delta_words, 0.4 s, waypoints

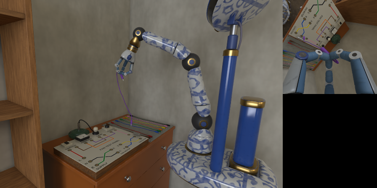R -120 64 984, -41 91 5, -84 -40 38, 2, tips 0 -9 130, 8 2 133, -9 2 133. Base. Camera 1439, 1 18 98, 100 -4 0

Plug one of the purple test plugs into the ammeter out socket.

R right 82 down 28 away 35 tipright 8 close 2t500501499i491497493m510497494 B500500500
